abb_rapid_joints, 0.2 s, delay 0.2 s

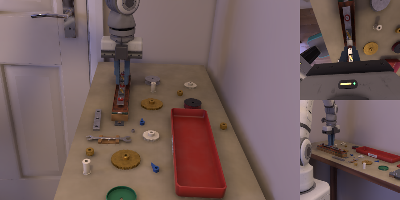R joints -17 24 109 0 47 -59, 534 143 62, 0 0 -100, 97 -25 0, 13. Torso joints 435. Base. Camera 367 -687 444, 26 85 -47, 96 -27 5
MoveAbsJ [-16.8,23.5,108.8,0.0,47.4,-58.9], vmax, fine, tool0;
g_MoveTo 13.0;
Set_torso [434.7];
Set_base [0.0,0.0,0.0];

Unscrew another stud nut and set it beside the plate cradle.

MoveAbsJ [-16.7,23.8,108.3,0.3,48.0,-2.6], vmax, fine, tool0;
Set_base [0.1,0.0,0.0];
